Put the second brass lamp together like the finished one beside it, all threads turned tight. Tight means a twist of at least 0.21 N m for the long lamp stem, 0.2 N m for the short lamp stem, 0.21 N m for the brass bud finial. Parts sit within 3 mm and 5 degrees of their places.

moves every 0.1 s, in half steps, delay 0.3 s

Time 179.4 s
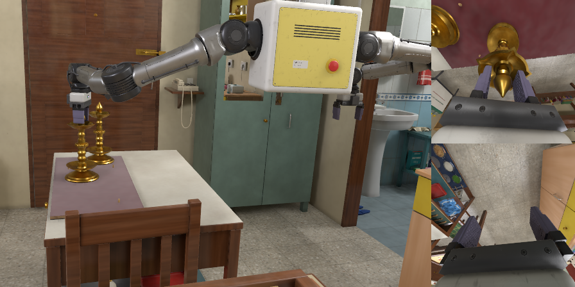C514 R644571689500600500597500525094e715500657 L378582642500600500510500401043e430536578

L500500500500426500476
L500500500500458500500
L500500500500482500500
hold
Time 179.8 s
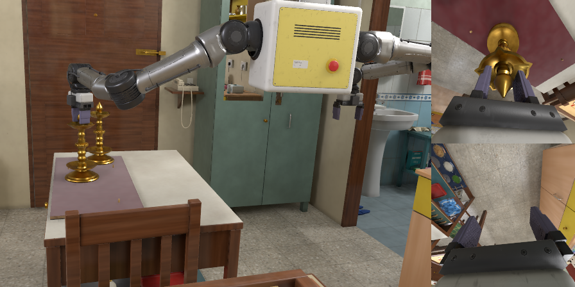C514 R644571689500600500597500525094e715500657 L378582642500600500577500436043e432542581

hold
hold
hold
hold
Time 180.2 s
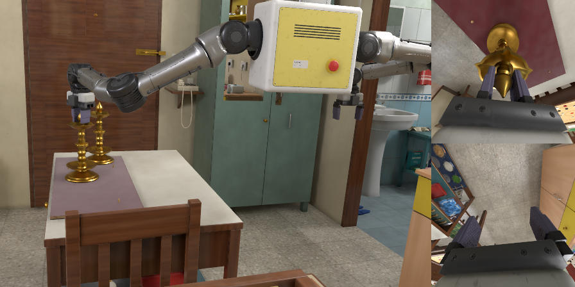C514 R644571689500600500597500525094e715500657 L378582642500600500588500453030e433543582

L498500500500546500500
L498500500500594500500
L498500500500618502500
L500500500500618502500
L500500500500618502500
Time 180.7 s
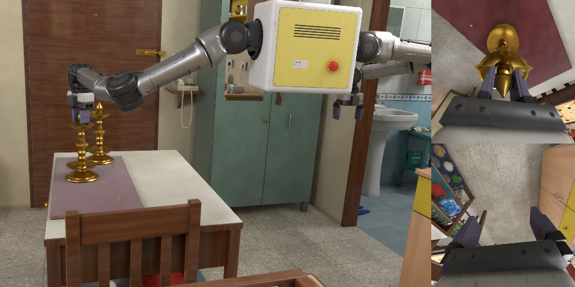C514 R644571689500600500597500525094e715500658 L378582642500600500577500436030e433543581

L500500500500618500500
L500500500500618500500e486464490
L500500498500618500500
L500500498500618500500
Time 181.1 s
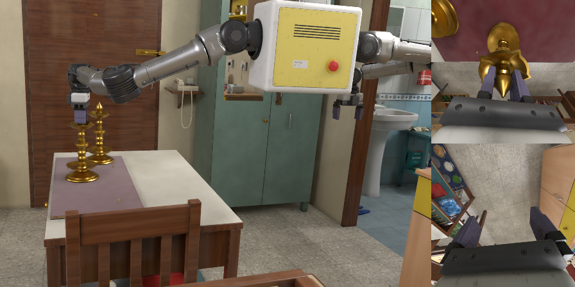C514 R644571689500600500597500525094e715500657 L378582642500600500504500400030e430536579

L500500498498618500500
L500500498498618500500
L500500498500618500500
L500500496500618502500
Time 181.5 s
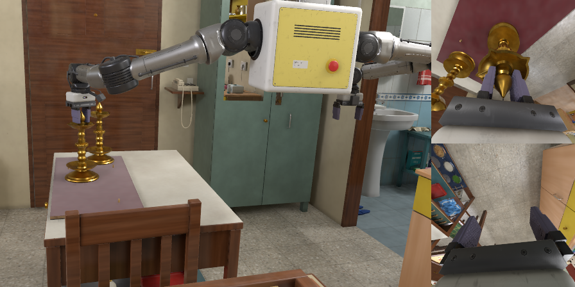C514 R644571689500600500597500525094e715500657 L378582642500600501429500429030e427530577

L498500496500618502500
L498500496500618502500
L498500496500618502500
L498500496498618502500
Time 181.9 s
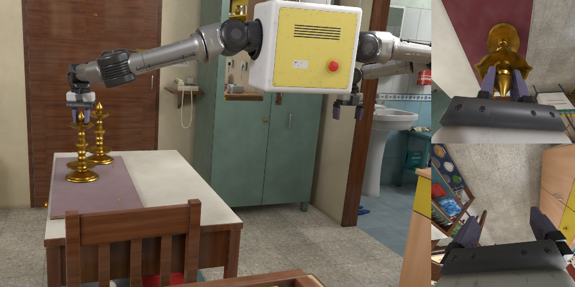C514 R644571689500600500597500525094e715500657 L378582642500600501400500504030e426525576

L496500498498618502500
L496500498500618502500
L496500498500618500500
L496500498500618500500
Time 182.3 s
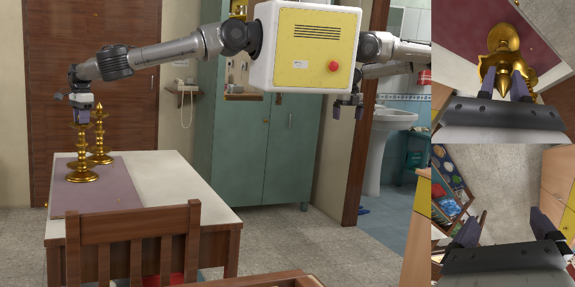C514 R644571689500600500597500525094e715500657 L378582642500600500436500577030e425521576

L496500498500614500500
L496500498500592502500
L496500498500566502500
L496500500500544500500
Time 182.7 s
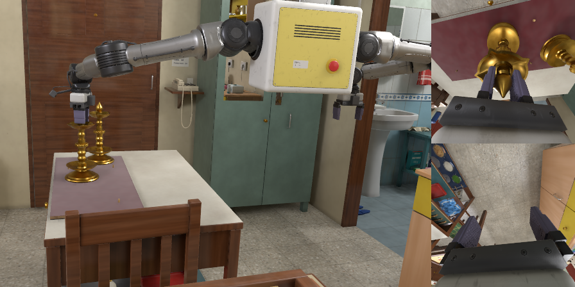C514 R644571689500600500597500525094e715500658 L378583642501600500513500599030e424518576

L498500500500532500500
L500500498500518500500
hold
hold
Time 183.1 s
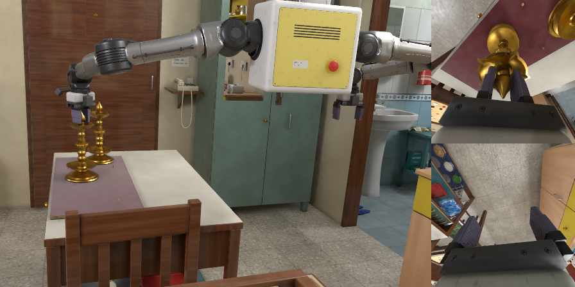C514 R644571689500600500597500525094e715500658 L378583642500600500553500585030e424517577

L500500498500520500500
L500500498500536500500
L500502498500530500500
hold
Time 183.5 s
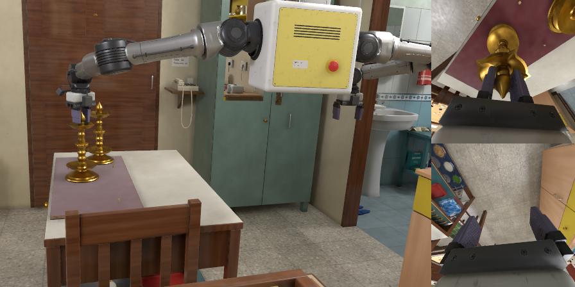C514 R644571689500600500597500525094e715500657 L378582642500600500558500581030e423517577

hold
hold
L500502498498510500500
L500502498498516500500
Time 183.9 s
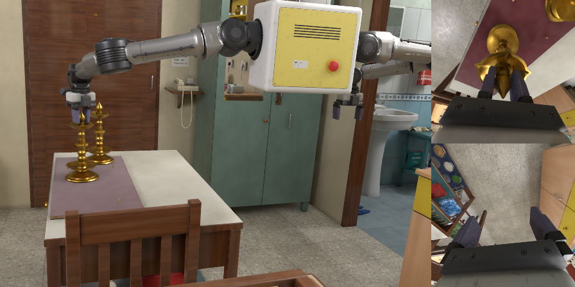C514 R644571689500600500597500525094e715500657 L378582642500600501570500571029e423516577

L500502498500520500500
L504502506500522500500e490456510
L504502502500520500500e481408524
L502500496500510502500
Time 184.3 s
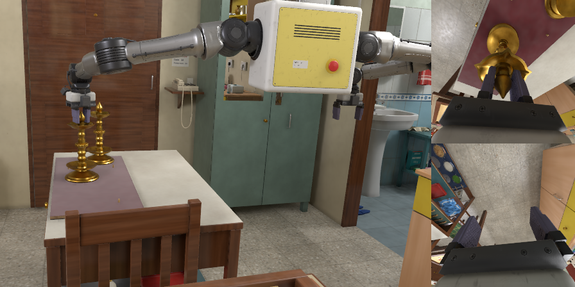C514 R644571689500600500597500525094e715500657 L378582642500600500575500567029e423516577

hold
L502500496498502500500
hold
hold
